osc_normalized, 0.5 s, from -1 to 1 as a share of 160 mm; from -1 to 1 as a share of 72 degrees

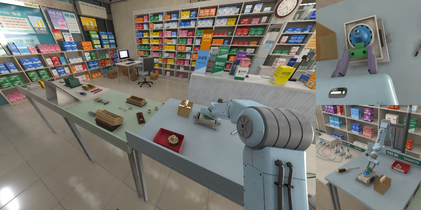R 724 164 101, 77 -1 -63, -2 -100 0, 43. Base. Camera 19 226 552, 75 39 -53, 46 -89 0

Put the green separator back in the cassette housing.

[-0.003, 0.001, -0.123, 0.000, 0.000, 0.000, 0.08, 0.000, 0.000, 0.000]
